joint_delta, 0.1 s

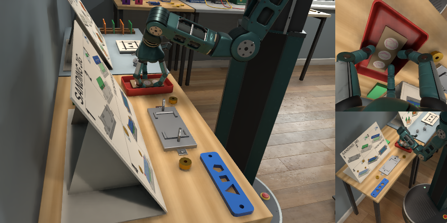R joints 75 13 95 -38 -94 -114, 113 -392 28, 0 0 -100, 86 52 0, 51, tips 0 -50 152, 22 13 149, -23 13 149. Torso joints 723. Base. Camera 949 -176 432, -85 -14 -51, -21 97 9

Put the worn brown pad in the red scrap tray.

R500498486500514511502t500499500i501501500m499501500
